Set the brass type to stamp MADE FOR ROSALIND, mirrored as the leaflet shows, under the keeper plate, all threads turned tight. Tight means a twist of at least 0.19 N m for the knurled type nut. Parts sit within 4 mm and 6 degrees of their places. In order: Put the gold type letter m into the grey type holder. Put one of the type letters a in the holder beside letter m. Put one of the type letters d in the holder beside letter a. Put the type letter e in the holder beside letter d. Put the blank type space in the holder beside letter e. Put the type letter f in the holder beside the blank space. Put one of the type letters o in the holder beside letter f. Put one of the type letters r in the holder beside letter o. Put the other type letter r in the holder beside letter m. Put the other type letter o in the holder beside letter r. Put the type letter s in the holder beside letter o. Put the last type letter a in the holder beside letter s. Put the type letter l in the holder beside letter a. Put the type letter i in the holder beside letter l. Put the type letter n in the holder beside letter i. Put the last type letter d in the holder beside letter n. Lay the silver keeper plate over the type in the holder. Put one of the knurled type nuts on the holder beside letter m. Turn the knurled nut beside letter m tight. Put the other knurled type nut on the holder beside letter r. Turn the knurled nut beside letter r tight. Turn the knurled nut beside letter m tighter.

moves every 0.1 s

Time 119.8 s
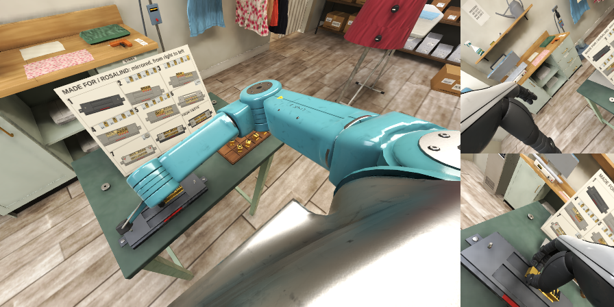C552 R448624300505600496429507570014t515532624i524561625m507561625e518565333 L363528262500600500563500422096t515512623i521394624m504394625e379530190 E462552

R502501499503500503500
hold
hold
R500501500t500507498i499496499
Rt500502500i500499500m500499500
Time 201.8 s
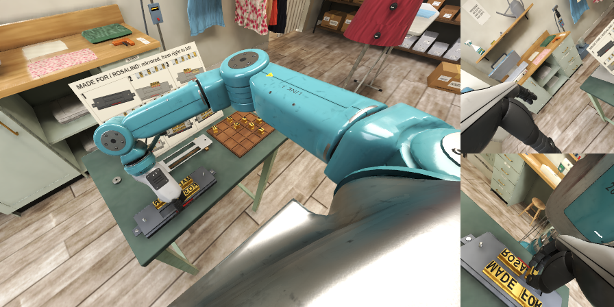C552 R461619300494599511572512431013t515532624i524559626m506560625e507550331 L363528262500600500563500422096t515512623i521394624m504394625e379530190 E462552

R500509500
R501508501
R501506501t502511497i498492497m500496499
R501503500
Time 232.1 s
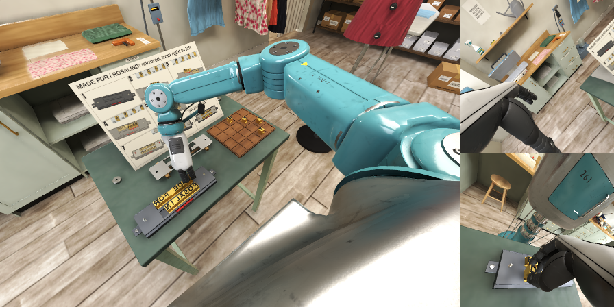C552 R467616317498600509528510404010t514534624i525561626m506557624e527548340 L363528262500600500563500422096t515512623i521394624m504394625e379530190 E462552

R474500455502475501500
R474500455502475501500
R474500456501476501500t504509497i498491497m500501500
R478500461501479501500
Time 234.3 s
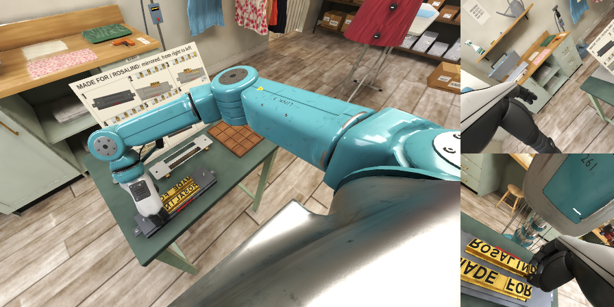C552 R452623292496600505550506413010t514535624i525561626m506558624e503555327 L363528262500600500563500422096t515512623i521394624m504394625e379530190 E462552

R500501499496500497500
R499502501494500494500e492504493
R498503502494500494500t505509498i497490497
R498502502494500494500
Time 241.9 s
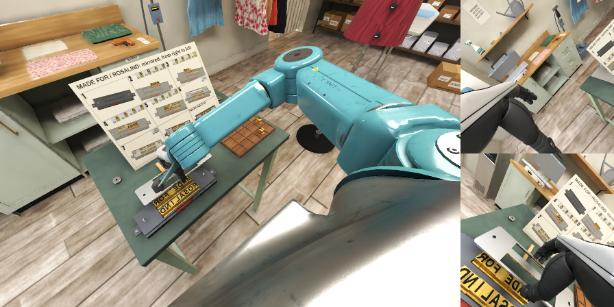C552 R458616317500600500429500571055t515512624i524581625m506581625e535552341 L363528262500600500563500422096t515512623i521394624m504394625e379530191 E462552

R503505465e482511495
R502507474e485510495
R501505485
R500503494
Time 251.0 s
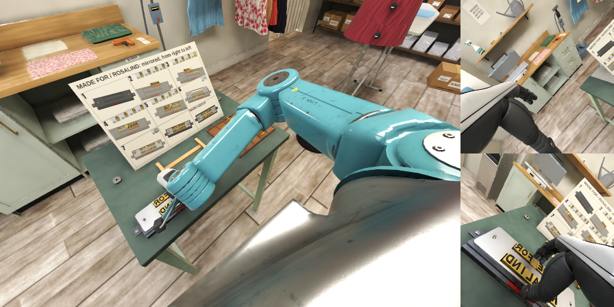C552 R459624305498600503430496571055t515512624i524581625m506582625e528562338 L363528262500600500563500422096t515512623i521394624m504394625e379530190 E462552

R500502500
R500502500
R500502500
R500503500
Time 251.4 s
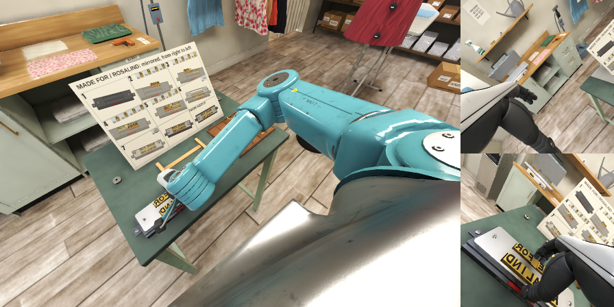C552 R459625305497600503430496571055t515512624i524581625m506581625e528562338 L363528262500600500563500422096t515512623i521394624m504394625e379530191 E462552

R500502500
R500501499
R500500498
hold
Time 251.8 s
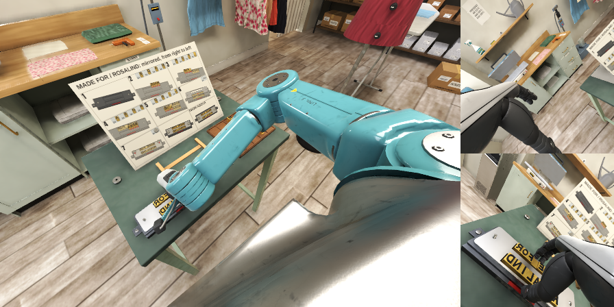C552 R459625305498600504430496571055t514512624i524581625m505582625e528562337 L363528262500600500563500422096t515512623i521394624m504394625e379530190 E462552

R498499499
hold
R498500500
hold
R499501500
R500502500
hold
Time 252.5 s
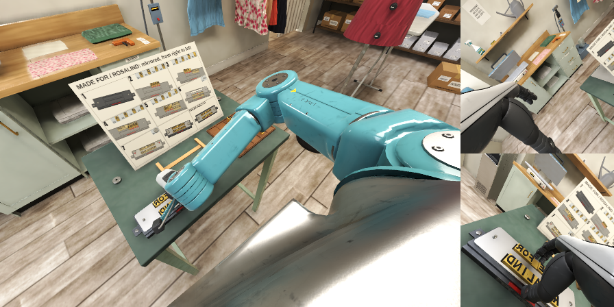C552 R459625305498600503430496571055t514512624i524581625m505582625e528563337 L363528262500600500563500422096t515512623i521394624m504394625e379530191 E462552

R500503500
hold
R500502500
R500501500
hold
R501501500
hold
R500501501
R499500502
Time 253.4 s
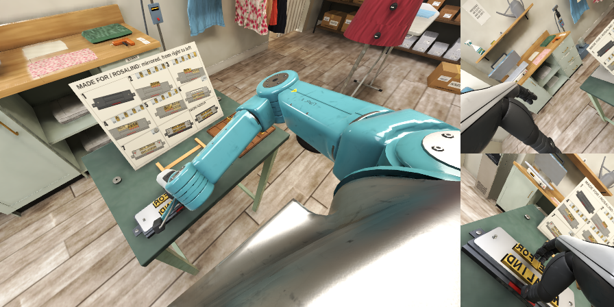C552 R459625305498600503430496571055t514512624i524581625m505582625e528563337 L363528262500600500563500422096t515512623i521394624m504394625e379530191 E462552

Rt503522497
R500499502
R500498503
R499500502
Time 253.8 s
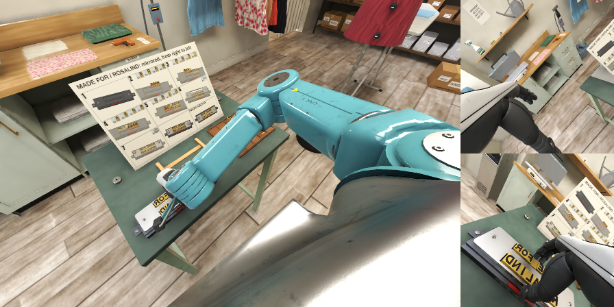C552 R459624305498600503429497571055t515511624i524581625m506581625e528562338 L363528262500600500563500422096t515512623i521394624m504394625e379530191 E462552

R499501500
hold
R499502500
hold
R500502501
R501501502
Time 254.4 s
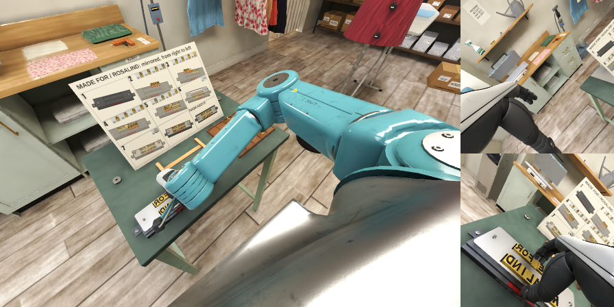C552 R459625305498600503429496571055t515511624i524581625m506581625e528563338 L363528262500600500563500422096t515512623i521394624m504394625e379530191 E462552

R501500502
R499501501
R499501500
hold
R500502500
hold
R501501501
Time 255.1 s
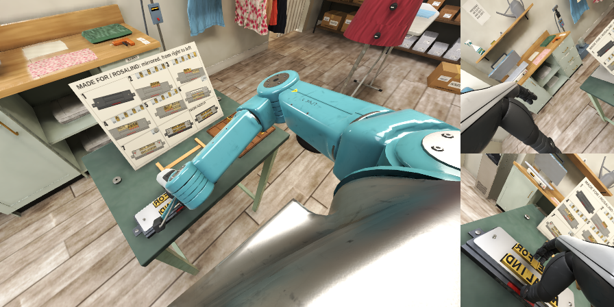C552 R459625305498600503429496571055t515511624i524581625m506581625e528563338 L363528262500600500563500422096t515512623i521394624m504394625e379530191 E462552

R502500501
R502500501
R502499500
hold
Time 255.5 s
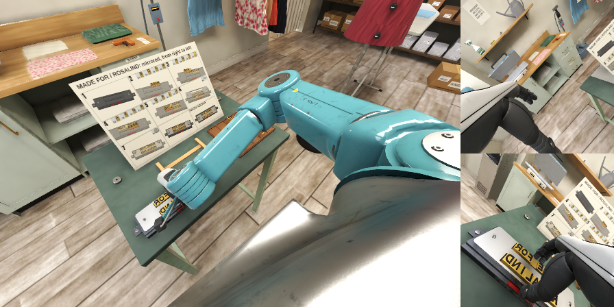C552 R460624305498600503429496571055t516512624i524581625m506581625e529563338 L363528262500600500563500422096t515512623i521394624m504394625e379530191 E462552

R501500500
R500501500
R500502500
R500503500
hold
R501502500
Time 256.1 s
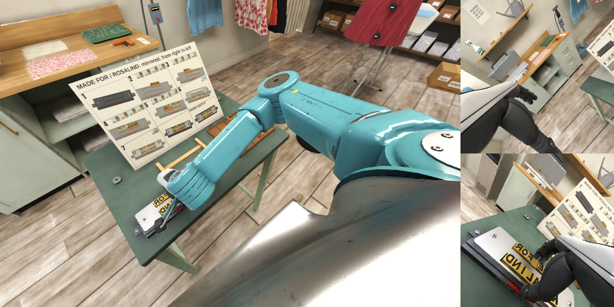C552 R459625305497600504429496571055t515512624i524581625m506581625e529563338 L363528262500600500563500422096t515512623i521394624m504394625e379530191 E462552

R502501498t501523497m501491499
R501501498
R500500498
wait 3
R500501500
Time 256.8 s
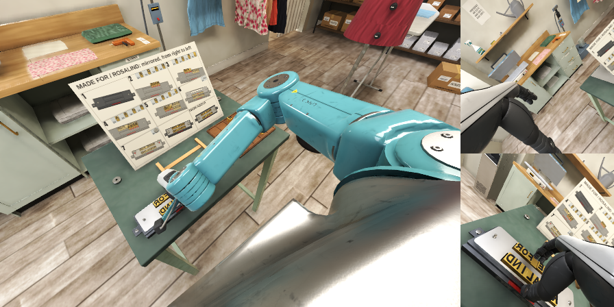C552 R459625305497600504430496571055t515512624i524582625m507582626e529563337 L363528262500600500563500422096t515512623i521394624m504394625e379530191 E462552

R500502500
R500502499
R498501499
R497500499
R498500499
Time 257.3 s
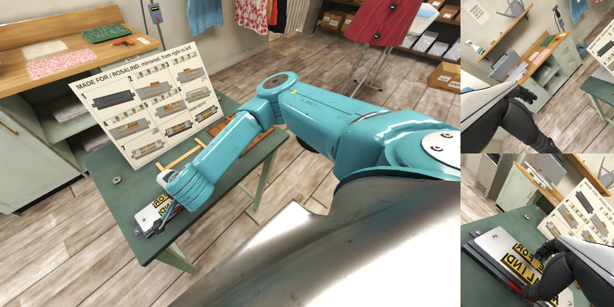C552 R459624305498600504430496571055t515512624i524582625m506582626e528563337 L363528262500600500563500422096t515512623i521394624m504394625e379530191 E462552

R498498500
hold
R499500501
hold
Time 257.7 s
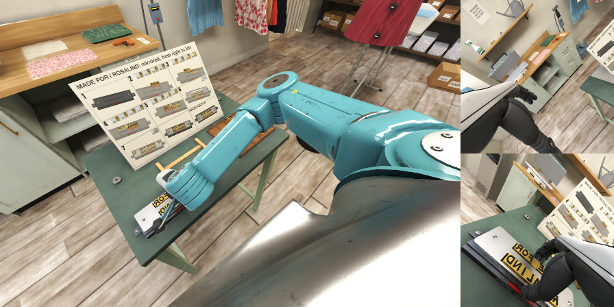C552 R459624305498600503430496571055t515512624i524582625m507582626e528563337 L363528262500600500563500422096t515512623i521394624m504394625e379530191 E462552

R499502500
hold
hold
R499502501
R499501501
R500501501
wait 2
R499500501
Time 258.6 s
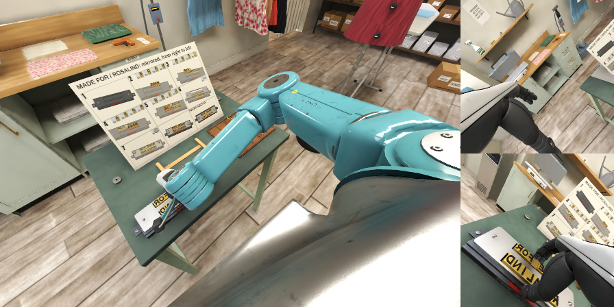C552 R459625305498600503430497571055t515512624i524581625m507582626e528563337 L363528262500600500563500422096t515512623i521394624m504394625e379530191 E462552

R498499502
hold
R499498503t503523497
R499498502
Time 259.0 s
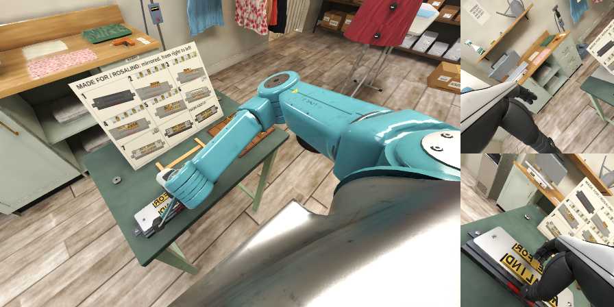C552 R459624305498600503429497571055t516511624i524581625m507581626e529563338 L363528262500600500563500422096t515512623i521394624m504394625e379530191 E462552

R499499501
R499501501
R500502501
R500502501
hold
R500501502
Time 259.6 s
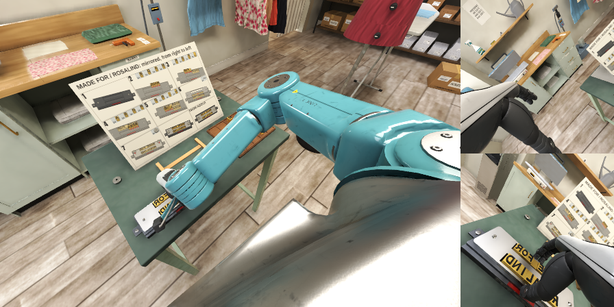C552 R459625305498600503429496571055t516511624i524581625m507581626e529563338 L363528262500600500563500422096t515512623i521394624m504394625e379530191 E462552

R501500503
hold
R501499502
hold
R500500501
R500501501
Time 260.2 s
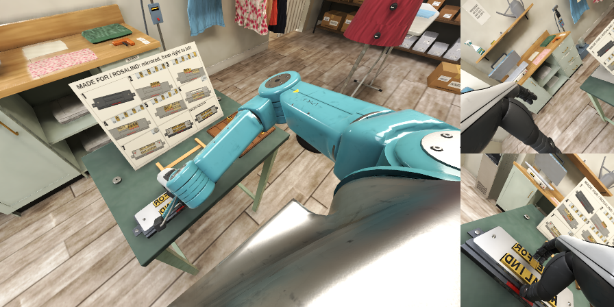C552 R459624306498600503429496571055t516511624i524581625m507581626e529563338 L363528262500600500563500422096t515512623i521394624m504394625e379530191 E462552

hold
R500502501
hold
R501501500
R500500499
R500500500
R500501500
hold
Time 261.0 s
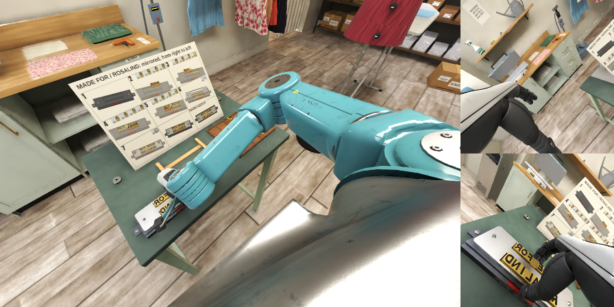C552 R459625305498600503430496571055t516511624i524581625m507581626e529563338 L363528262500600500563500422096t515512623i521394624m504394625e379530191 E462552

R500502500
hold
R499501499
R499500498
R499500499m499490498
R500499500
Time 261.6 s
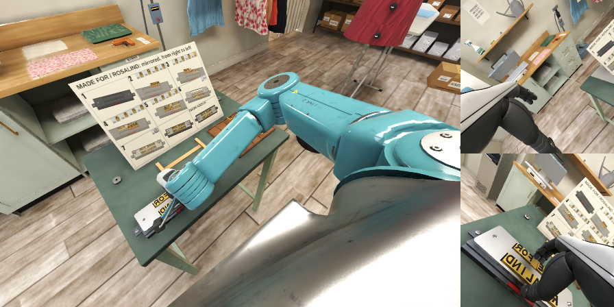C552 R459624305498600503430496571055t515512624i524581625m506581626e529564337 L363528262500600500563500422096t515512623i521394624m504394625e379530191 E462552

R500499499
R499499499
R499498500
hold
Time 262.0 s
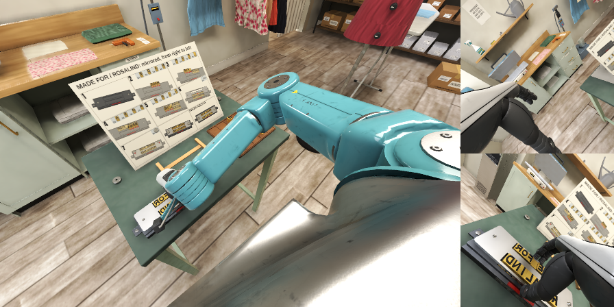C552 R459624305498600503430496571055t516512624i524581625m506581626e529564337 L363528262500600500563500422096t515512623i521394624m504394625e379530190 E462552

hold
Rt501522497i500490499
Rt501511499i500495499m500496499
Rt501500500i499500500m500501500
Rt500499500i500501500
Rt500499500i500502500m500501500
Rt500498500i500502500m500502500
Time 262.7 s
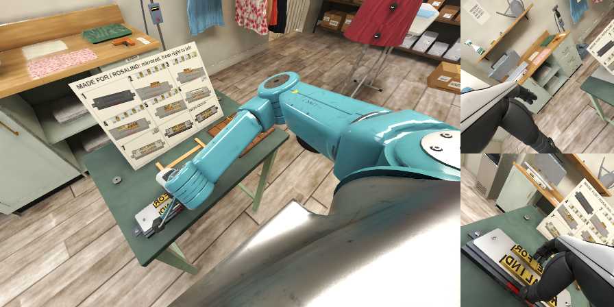C552 R459624305498600503430496571059t515509624i524583625m506583626e529563337 L363528262500600500563500422096t515512623i521394624m504394625e379530191 E462552

Rt500497500i500503500m500504500
R500498500t500495500i500506500m500506500
R500494500
R501487500i500503500
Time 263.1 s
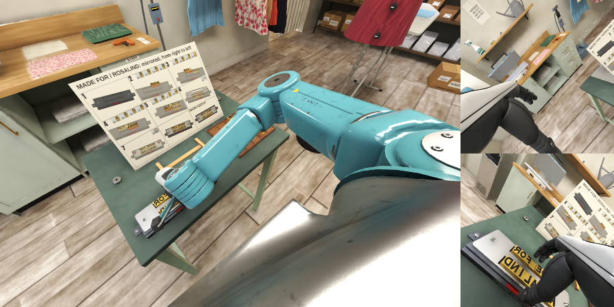C552 R459622305498600503430496571069t515505625i524589625m506589626e529563338 L363528262500600500563500422096t515512623i521394624m504394625e379530191 E462552

R501482500
R500484500
R500490500
R500496500
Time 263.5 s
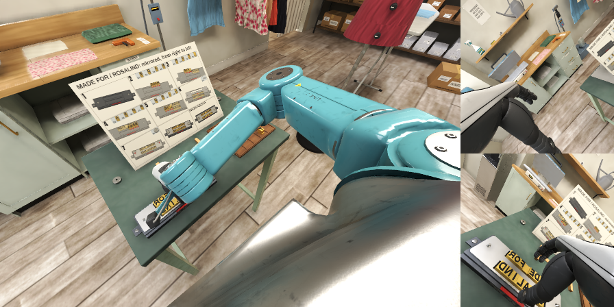C552 R459616305498600503430496571070t515504625i524589625m506589626e529560338 L363528262500600500563500422096t515512623i521394624m504394625e379530191 E462552

hold
hold
R500500500 B501497505
B504488519
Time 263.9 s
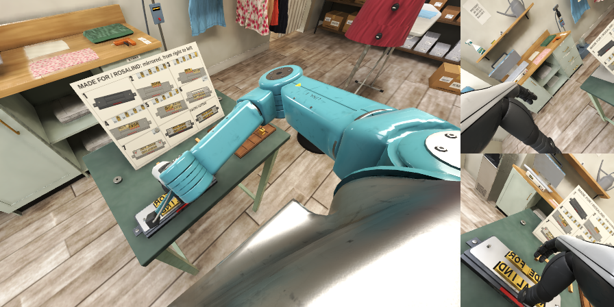C552 R459616305498600503430496571070t515504625i524589625m506589626e529560338 L363528262500600500562500422096t515512623i521394624m504394625e379530191 E462552

B509478537
R501500502 B512471548
B513470549
B510476540
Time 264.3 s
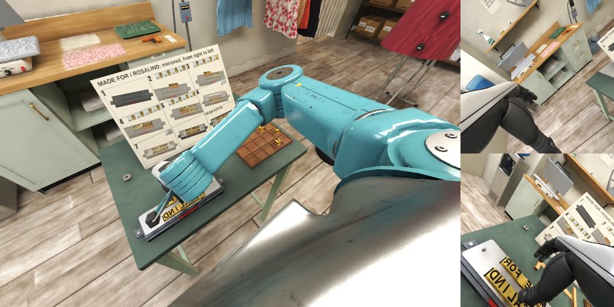C552 R459616305498600503430496571070t515504625i524589625m506589626e530560336 L363528262500600500563500422096t515512623i521394624m504394625e378530191 E462552

B506486523
hold
hold
hold
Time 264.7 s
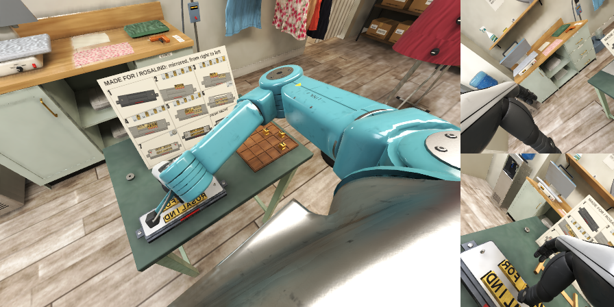C552 R459616305498600503430496571070t515504625i524589625m506589626e529560339 L363528262500600500563500422096t515512623i521394624m504394625e379530191 E462552

hold
hold
hold
hold
R502500503t500503500i500497500m500497500
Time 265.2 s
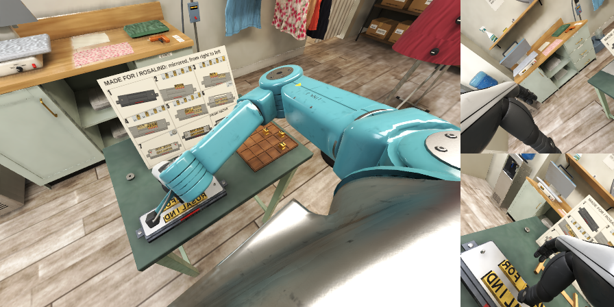C552 R459616305498600503430496571070t515504625i524589625m506589626e529560338 L363528262500600500563500422096t515512623i521394624m504394625e379530191 E462552

R506500508500501500500t500508500i500491500m500492500
R514500518500503500500t500512500i500488500m500488499
R521500527500505500500t500511500i500488500m500488499
R527500535499506500500t500510500i500495500m500495500e541490507
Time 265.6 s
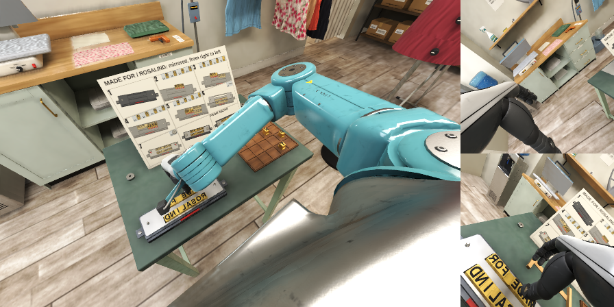C552 R464616313498600503433496574047t516515625i524577625m506577625e538559341 L363528262500600500562500422096t515512623i521394624m504394625e379530191 E462552

R530500539499507500500t500503500i500495500m500495500e546488505
R531500540500507499500t500503500m500496500e547489502
R532500540500507499500t499500500i500499500m500499500e546489498
R532500540500507500500t500507499i499497500m500498500e544489495
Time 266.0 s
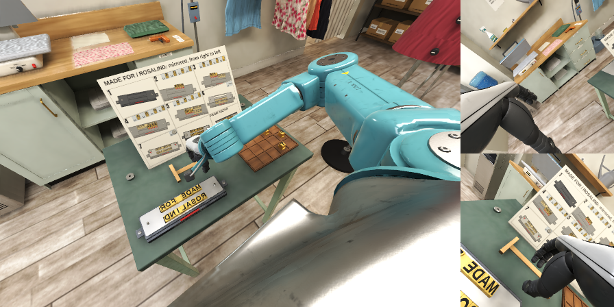C552 R478616330499600503440497580038t515520625i524573625m506572625e557554342 L363528262500600500562500422096t515512623i521394624m504394625e379530191 E462552

R531500541500507500500t500502500i500499500m500499500
R531500541499507499500t500505499i500497499m500497499
R531499540499506500500t500499500i500501500m501500500
R531499540500506500500i500501500
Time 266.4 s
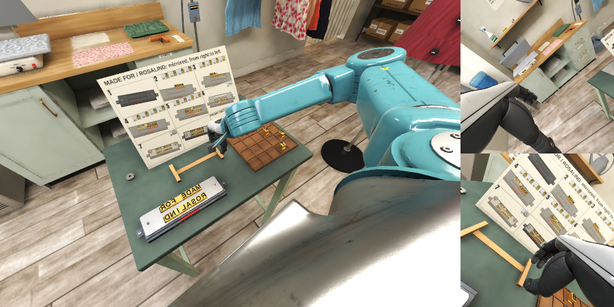C552 R491616348499600501449498586032t515524624i524570625m506571625e575550338 L363528262500600500562500422096t515512623i521394624m504394625e379530190 E462552

R531500540500507500500m500501500
R531500540500507500500
R531500540500507499500
R531500541500507499500e515492492
